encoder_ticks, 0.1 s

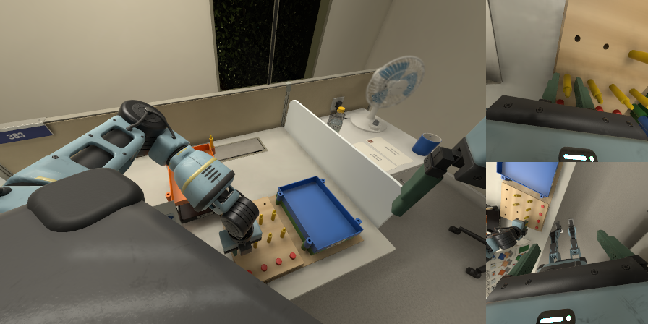R joints 113 29 -62 116 -69 115 -87, 346 -116 455, 0 0 -100, 0 -100 0, 110. L joints 98 37 -125 121 61 -61 -34, 323 174 47, 1 1 -100, 80 -61 1, 30. Torso joints 482. Base. Head 32 44. Camera 128 44 658, 61 38 -69, 53 -85 0
3333,2381,1340,3366,1261,3352,1058,110,3159,2473,631,3420,2736,1349,1661,30,482,0,0,2048,2413,2549

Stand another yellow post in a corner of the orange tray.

3333,2381,1340,3366,1261,3352,1058,110,3159,2473,631,3420,2736,1349,1661,0,482,0,0,2048,2413,2549
